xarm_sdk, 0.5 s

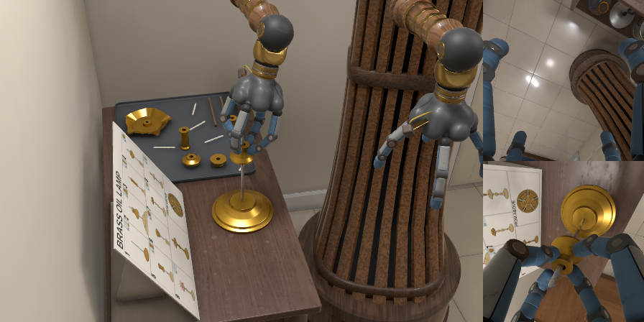R 431 -435 221, 29 -21 -93, 31 94 -12, 23, tips 0 -22 177, 32 0 175, -1 21 176, -32 0 175. L 533 -12 290, 0 0 -100, 0 -100 0, 195, tips 0 110 179, 110 0 179, 0 -110 179, -110 0 179. Base. Camera 1589 -262 1134, -76 -12 -63, -15 99 0
right.set_servo_cartesian([431.1, -434.6, 221.4, -172.6, 20.1, 164.6])
right.set_gripper_position(99)
right.move_thumb(0.0, -21.5, 176.9)
right.move_index(32.3, -0.1, 174.7)
right.move_middle(-0.9, 20.8, 176.2)
right.move_ring(-32.4, -0.5, 174.7)
left.set_servo_cartesian([532.6, -12.4, 289.6, -179.9, 0.1, 0.0])
left.set_gripper_position(850)
left.move_thumb(0.0, 109.7, 178.9)
left.move_index(109.8, 0.0, 178.8)
left.move_middle(0.0, -109.8, 178.8)
left.move_ring(-109.8, 0.0, 178.8)
base.move(0.0, 0.0, 0.0)

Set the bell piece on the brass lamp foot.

right.set_servo_cartesian([429.3, -434.8, 173.0, -166.7, 33.1, 167.4])
right.set_gripper_position(36)
right.move_thumb(0.0, -8.9, 169.3)
right.move_index(36.6, -0.2, 172.9)
right.move_middle(0.0, 0.5, 164.6)
right.move_ring(-37.4, -0.4, 173.7)
left.set_servo_cartesian([532.9, -12.6, 289.5, -179.9, 0.1, 0.0])
